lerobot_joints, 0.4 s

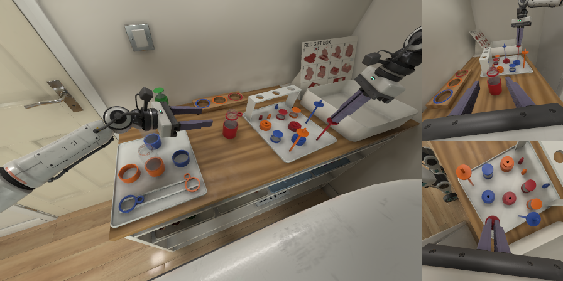R joints 88 90 -78 71 -82 96 -73, 374 -623 995, 11 16 -98, 82 -57 0, 7. L joints 68 24 -76 85 -63 31 -50, 530 -139 1017, 14 -94 -31, -99 -14 0, 70. Torso joints 376. Base. Head -20 49. Camera 143 -27 1342, 62 -23 -75, -34 -94 0
{"right_j1.pos": 87.8, "right_j2.pos": 89.8, "right_j3.pos": -78.4, "right_j4.pos": 71.4, "right_j5.pos": -82.0, "right_j6.pos": 95.6, "right_j7.pos": -72.8, "right_grip.pos": 5, "left_j1.pos": 67.7, "left_j2.pos": 23.9, "left_j3.pos": -76.3, "left_j4.pos": 85.2, "left_j5.pos": -63.5, "left_j6.pos": 30.9, "left_j7.pos": -50.4, "left_grip.pos": 55, "t1.pos": 375.7, "forward.pos": 0.0, "left.pos": 0.0, "turn_left.pos": 0.0, "pan.pos": -20.1, "tilt.pos": 48.7}

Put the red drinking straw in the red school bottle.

{"right_j1.pos": 89.1, "right_j2.pos": 89.2, "right_j3.pos": -76.5, "right_j4.pos": 71.6, "right_j5.pos": -83.1, "right_j6.pos": 98.5, "right_j7.pos": -71.3, "right_grip.pos": 3, "left_j1.pos": 67.7, "left_j2.pos": 24.0, "left_j3.pos": -76.3, "left_j4.pos": 85.2, "left_j5.pos": -63.4, "left_j6.pos": 30.9, "left_j7.pos": -50.5, "left_grip.pos": 55, "t1.pos": 375.8, "forward.pos": 0.0, "left.pos": 0.1, "turn_left.pos": 0.0, "pan.pos": -20.1, "tilt.pos": 48.7}
